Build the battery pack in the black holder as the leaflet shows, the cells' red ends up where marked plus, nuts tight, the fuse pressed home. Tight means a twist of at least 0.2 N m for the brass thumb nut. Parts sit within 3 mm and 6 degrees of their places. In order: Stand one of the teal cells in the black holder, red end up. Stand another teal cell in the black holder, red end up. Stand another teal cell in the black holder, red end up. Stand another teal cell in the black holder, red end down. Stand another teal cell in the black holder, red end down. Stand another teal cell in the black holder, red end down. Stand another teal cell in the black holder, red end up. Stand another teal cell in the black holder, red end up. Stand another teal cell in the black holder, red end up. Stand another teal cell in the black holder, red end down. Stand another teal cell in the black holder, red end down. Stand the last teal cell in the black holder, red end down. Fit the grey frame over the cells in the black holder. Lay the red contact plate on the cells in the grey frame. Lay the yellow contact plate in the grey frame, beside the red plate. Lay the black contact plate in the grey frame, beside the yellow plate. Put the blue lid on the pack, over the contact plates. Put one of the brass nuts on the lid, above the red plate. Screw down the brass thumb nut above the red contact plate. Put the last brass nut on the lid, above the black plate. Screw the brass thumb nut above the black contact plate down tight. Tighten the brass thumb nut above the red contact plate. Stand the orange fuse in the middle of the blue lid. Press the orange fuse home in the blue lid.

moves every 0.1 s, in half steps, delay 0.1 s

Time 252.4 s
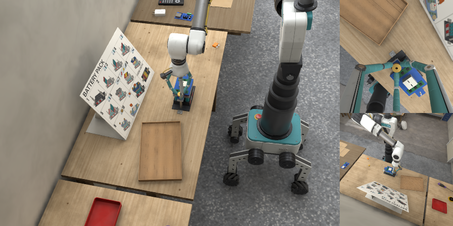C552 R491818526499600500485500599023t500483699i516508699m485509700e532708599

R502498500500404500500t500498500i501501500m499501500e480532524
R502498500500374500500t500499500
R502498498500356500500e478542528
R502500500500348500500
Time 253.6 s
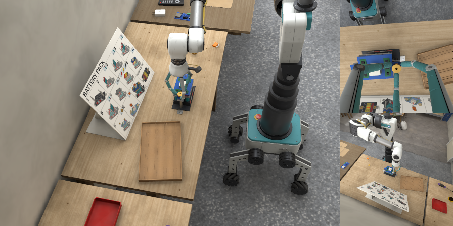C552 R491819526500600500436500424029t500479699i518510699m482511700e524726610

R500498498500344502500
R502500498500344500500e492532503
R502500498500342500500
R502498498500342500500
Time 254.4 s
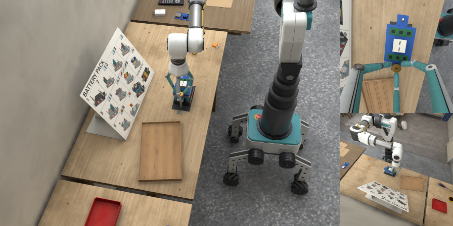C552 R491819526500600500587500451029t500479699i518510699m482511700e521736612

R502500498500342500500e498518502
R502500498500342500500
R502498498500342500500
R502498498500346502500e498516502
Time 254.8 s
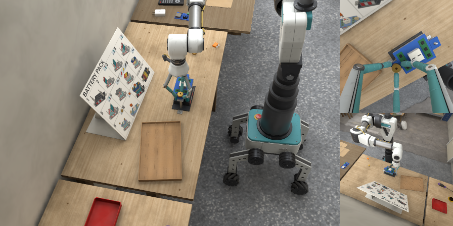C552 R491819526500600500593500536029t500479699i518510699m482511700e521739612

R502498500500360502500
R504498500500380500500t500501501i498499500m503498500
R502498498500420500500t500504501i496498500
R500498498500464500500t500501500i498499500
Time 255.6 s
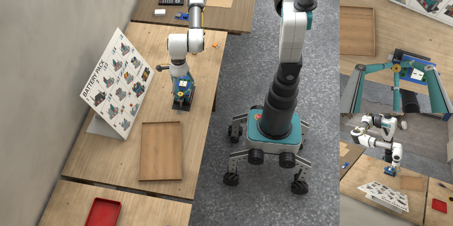C552 R491819526500600500550500586023t500482699i516508699m485510700e521742613

R502498500500644500500t500503498i494498498m506495497
R502498500500652500500t500504498m505496498
R502498500502656500500t500503499i494499499e504482496
R502498500502656500500t500504500i493500499
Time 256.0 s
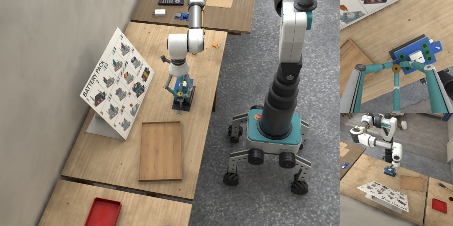C552 R491819526500600500597500525021t500483699i515507699m486509699e521739613

R502496498500658500500t500504499m505495498
R502498498500658500500e504480498
R502498500500658500500t500503499i494499498m505495498
R502498498500656500500e504478494
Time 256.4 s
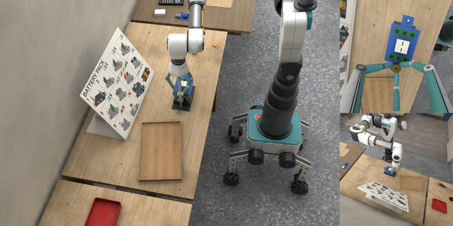C552 R491819526500600500581500441021t500483699i515508699m485509700e521736612

R502498498500656500500
R502498498500656500500e506476496
R502496498500658500500t500504499i493500498
R502498498500658500500m505495498e507470487
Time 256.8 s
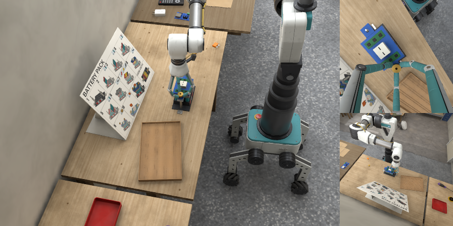C552 R491819526500600500507500400021t500483699i515508699m485509700e522733612

R502498498500658500500
R502496500500658500500e509466489
R502496498500658500500
R502498500500656500500
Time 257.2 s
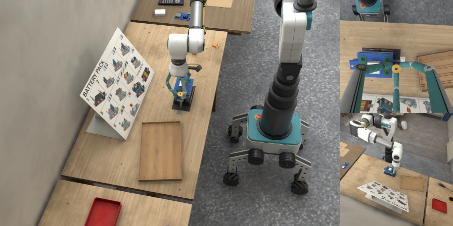C552 R491819526500600500427500431021t500483699i515508699m485509700e523727610

R502498500500656500500e513464485
R502498500500656500500
R502496498500658500500e518456477
R502498498500658500500
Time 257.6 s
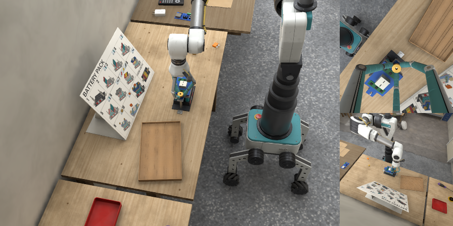C552 R491819526500600500401500512021t500484699i515508699m485509700e525721608

R502496500500658500500e520458472
R502496500500654500500
R502496500500642500500e522462470
R502498500500622500500
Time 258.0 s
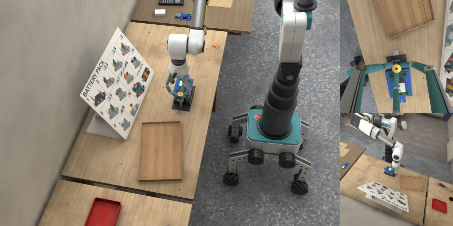C552 R491819526500600500445500584021t500484699i515509699m485509700e529714604

R502496500500582500500
hold
hold
hold
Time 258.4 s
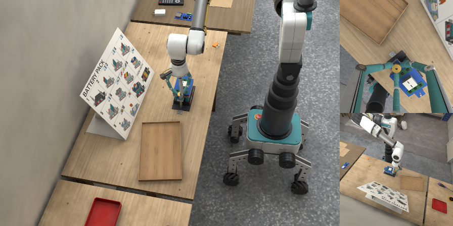C552 R490819526500600500487500599021t500484699i515509699m485509700e531710600

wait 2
Rt500502499i497500499m503497499
R504496500500492502500t500499500i500500501m500500501
R504496500500470502500i501500500m499500500
R502498500500442500500t500498500i501501500m498501500e489518511
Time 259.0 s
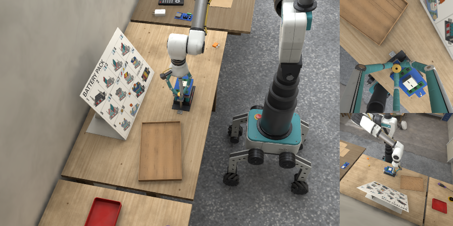C552 R491819526500600500485500599023t500483699i516509700m484509700e531710600

R502498500500410500500t500498500i501501499m498501499
R502500500500386500500
R502498500500372500500t500499500i501501500m499501500e480538526
R502498502500368500500t500499500
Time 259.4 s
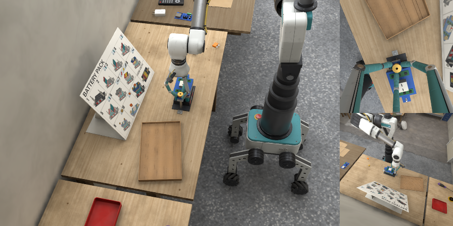C552 R491819525500600500447500585027t500481699i517510699m482510700e529713603

R502498500500366500500
R502498500500364500500i501500500e481542519
R502500500500364500500
R502498500500364500500
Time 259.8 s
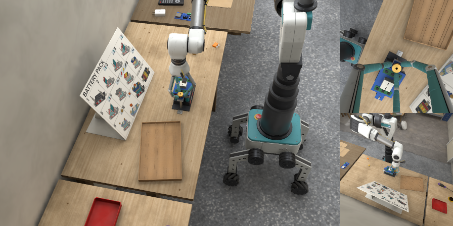C552 R491819526500600500403500526028t500480699i517510699m482511700e526720607

R502500500500364502500e487536515
R502498500500364502500
R502498500500364500500e490530507
R502498500500366500500t500499500
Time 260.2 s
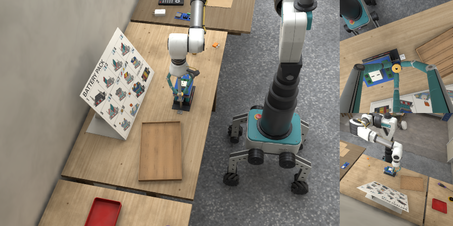C552 R491819526500600499417500444029t500480699i518510699m482511700e524725610

R500498498500372500500
R500498498500388500500t500502500i498499500m503498499e494524504
R502498498500424500500t500502500i497498499m504498499
R502498498500466500500t500503499i495497498m506496498
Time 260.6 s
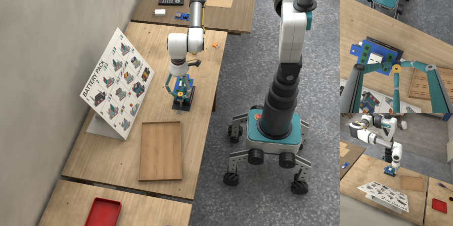C552 R491819526501600499472500404026t500480699i517510699m483510699e523730611

R504500500500514500500t500502500i498499500m499500500
R502500500500554500500t500503500i496498500m505498499
R504498500502588500500t500502500e506482494
R502498498502612500500t500503500i496498499m506496499
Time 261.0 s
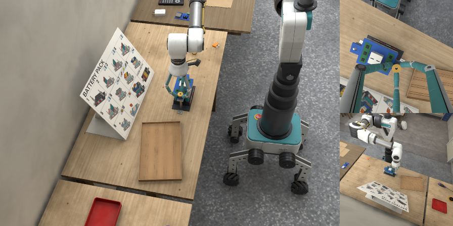C552 R491819526501600499464499407023t500483699i515508699m485510699e523730611

R502498498500628500500t500502499i495499498m504495498
R502500498500634500500e507474489
R502498498500636500500i495500499
R502498498500636500500m503496499e513464485
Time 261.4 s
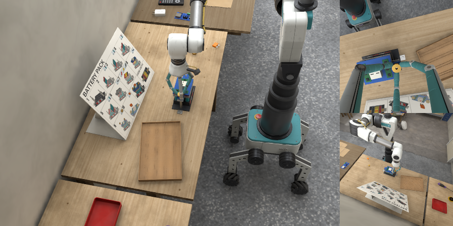C552 R491819526500600499412500452022t500483699i515507699m485509699e524726610

R502498498500636500500
R502498498500636500500
R502498498500636500500e514466479
R502498498500636500500
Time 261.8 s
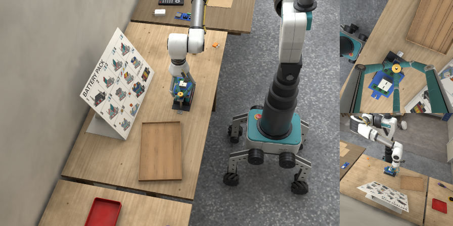C552 R491819526500600499403500526022t500483699i515508699m485509699e526720607

R502498498500636500500
R502498500500636500500e516468473
R502498500502628500500m504495499
R502498500502614500500e522466470
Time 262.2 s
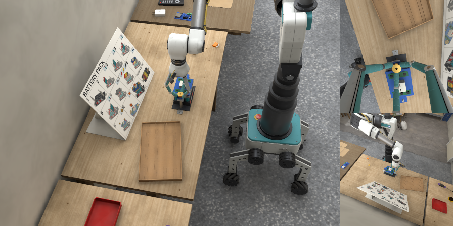C552 R491819526500600500448500585022t500483699i515508699m485509699e528715604

R502498500500578500500m504496499
hold
R502498500
R502498500500506500500
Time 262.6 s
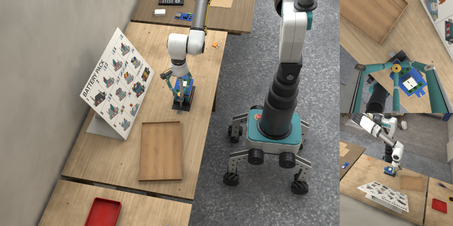C552 R491819526500600500487500599022t500483699i515508699m485508699e531710600

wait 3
Rt500501500i497500499m502499499
Rt500501500i500500501m501500500
Rt500499500i501501500m499500500
Rt500498500i501501500m498501500
Rt500497500i502501500m498501500
Rt500498500m498501500
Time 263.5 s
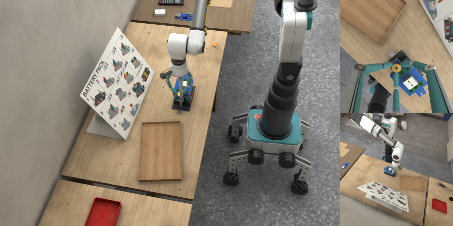C552 R491819526500600500488500599026t500480699i517509699m483509700e531710600

R502498498i502501500m498501500
Ri501501500m498501500
R502484498i501501500m499501500
R502458500t500499501
R506446522500480502500t500498501i501501500m499501500
R515454559500446502500i501501500
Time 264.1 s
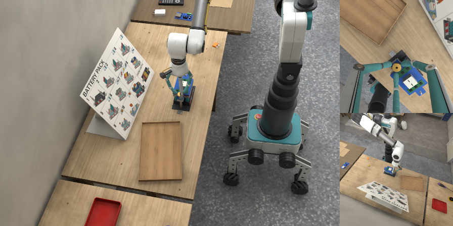C552 R491817526500600500488500599030t500479699i519510700m481510700e532709600

R523472595500414500500t500499500
R525486618500392500500e494496633
R528494630500382500500e499504643
R530498634500376500500e505512646
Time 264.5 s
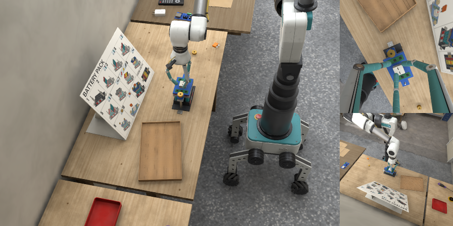C552 R493811538499600500452500588033t500477700i520511700m480511700e532706616

R532498634502374500500e511520648
R532500634502374500500e519524643
R532498634502374500500
R532498632502374500500
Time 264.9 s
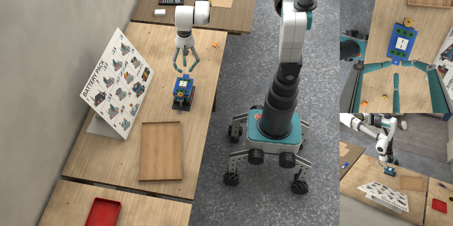C552 R498811560499600499407499536033t500477700i520511700m480511700e533707640

R530498632502374500500e542536633
R530498632502374500500e552536630
R530500632502374500500e560536624
R532500632502374498500e567538621
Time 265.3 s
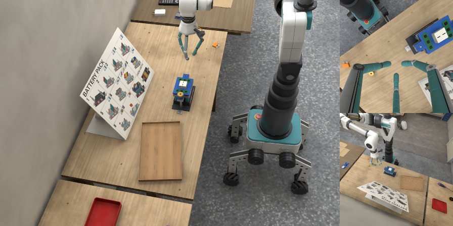C552 R502811582499600499406499467033t500477700i520511700m480511700e540713663

R530506630502376500500e571542611
R530518626502380500500
R526544608502396500500
R520578581502422500500
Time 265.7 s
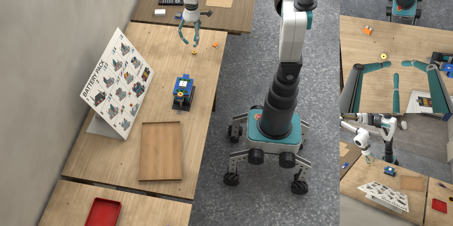C552 R507812604500600499449499414033t500477700i520511700m480511700e552719682

R512594549502450500500
R506590522502474500500e499550516
R504566506
R504536500
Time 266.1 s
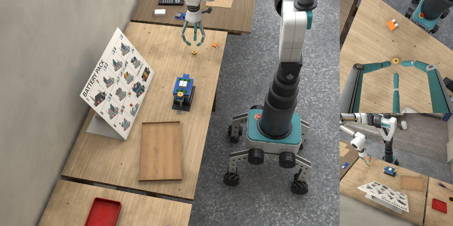C552 R509825615501600499482499402033t500477700i520511700m480511700e556729690

R502514498
hold
hold
hold
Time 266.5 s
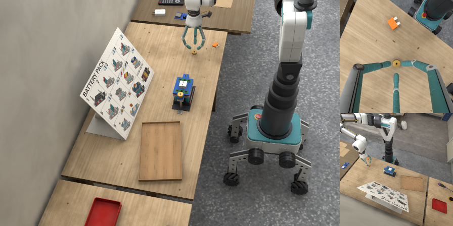C552 R509830615500600500483500401033t500477700i520511700m480511700e555731690

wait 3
R502496498
hold
hold
R502512498
R500528498
R500540498
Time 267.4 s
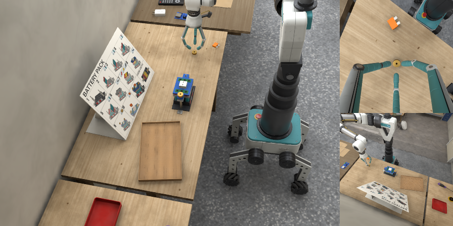C552 R509831615500600500483500401033t500477700i520511700m480511700e555731690

R502542496
R502538496
R504532498
R502520498
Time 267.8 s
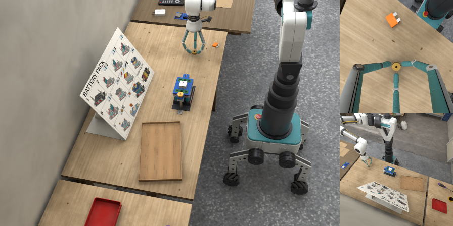C552 R509838615501600500484500401033t500477700i520511700m480511700e554735690

R502510498
hold
Rt500504500i497499500m503499500
Rt500506500i495498500m505498500
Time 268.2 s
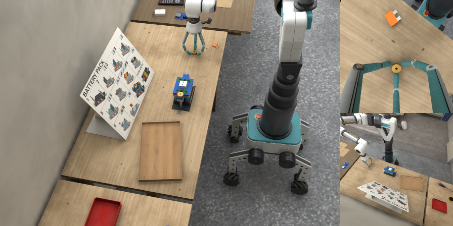C552 R509840615500600500483500401033t500477700i520511700m480511700e553737690

Rt500506500i495497500m505497500
Rt500503499i497498499m503498499
Rt500506498i492495497m508495497
Rt500506498
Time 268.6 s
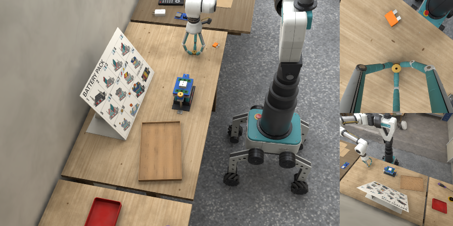C552 R509840615500600500483500401023t500483699i515509700m484509700e553737690

Rt500506498
hold
hold
R500476498500498500500
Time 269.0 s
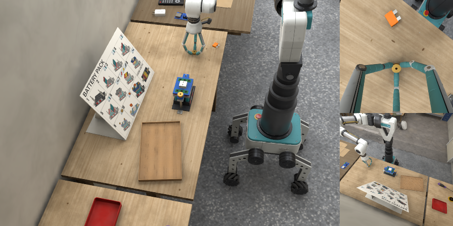C552 R509840615500600500483500401021t500484699i515509699m485509699e553737690

R500454494500492500500e506472498
R496442480500472500500
R495444460502448500500
R491450438502416500500
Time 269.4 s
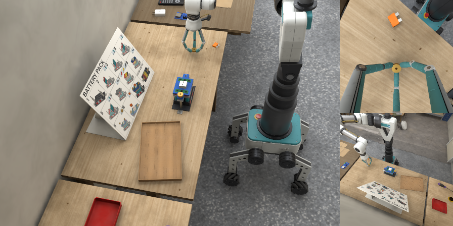C552 R509834614500600499492499400021t500484699i515509699m485509699e553734689

R486452421500392500500e456474447
R483454411500376500500
R483456405500368500500
R483456405500366500500e451486434
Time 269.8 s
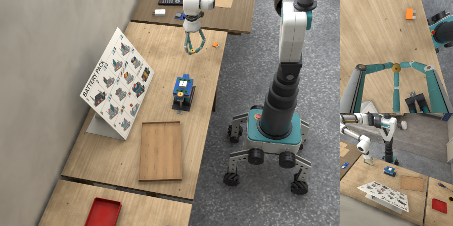C552 R506826602500600500549500413021t500484699i515509699m485509699e547729681

R485456403500364500500e453490433
R485456403498364500500e457490433
R485456403498362500500e459494431
R483456403498362500500
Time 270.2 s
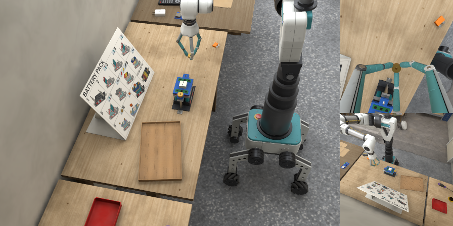C552 R504820588500600500592500462021t500484699i515509699m485509699e539727670

R483456403500362502500
R483456403500364502500
R483456405500364502500e466502424
R485458411498372500500
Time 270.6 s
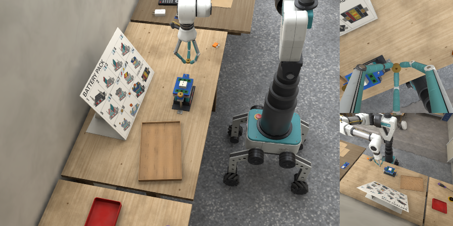C552 R500813571500600500589500546021t500484699i515509699m485509699e532727657

R488462419498384500500
R489468435500408500500
R492476452500432502500
R496486470500460502500
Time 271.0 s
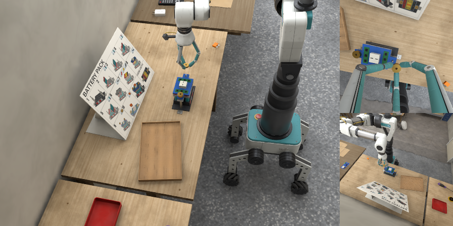C552 R498807558500600500546500589021t500484699i515509699m485509699e527727646

hold
R502496494
hold
hold
